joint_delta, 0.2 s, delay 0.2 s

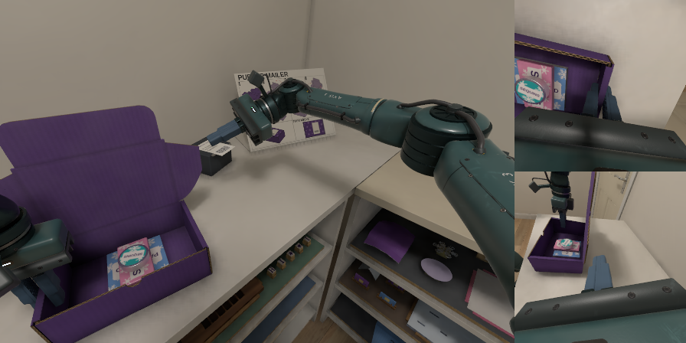R joints 100 28 -101 53 -11 73 -110, 591 -59 193, -10 93 -36, 87 26 42, 0. L joints 123 54 -121 120 -74 79 -105, 384 224 54, -1 0 -100, -26 97 0, 9. Torso joints 243. Base. Camera 116 -24 394, 82 -24 -52, -27 -96 0

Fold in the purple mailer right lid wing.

R505481481511513476514500 L497499498498498498499491 B500500500
